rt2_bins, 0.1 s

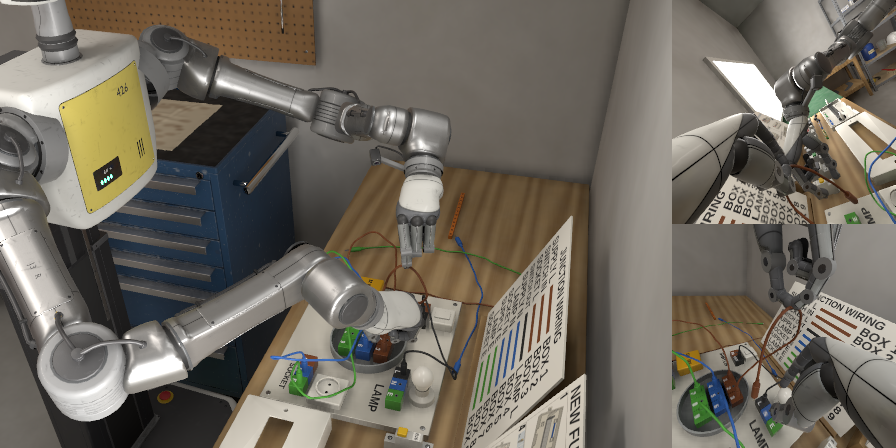R 678 -83 176, -21 29 -93, 79 61 1, 14, tips 15 30 134, 16 72 135, 7 47 80, -11 43 71. L 698 -36 291, 7 -33 -94, -21 92 -34, 0, tips 19 -46 124, 19 -58 124, 7 -48 67, -11 -46 60. Base. Camera 912 -895 966, -30 77 -56, 94 35 -3

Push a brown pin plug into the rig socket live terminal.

0 128 128 128 128 128 128 222 128 128 128 128 128 128 128 128 128 128 128 128 128 128 128 128 128 128 254 128 128 128 128 128 128 128 128 128 128 128 128 128 128 128
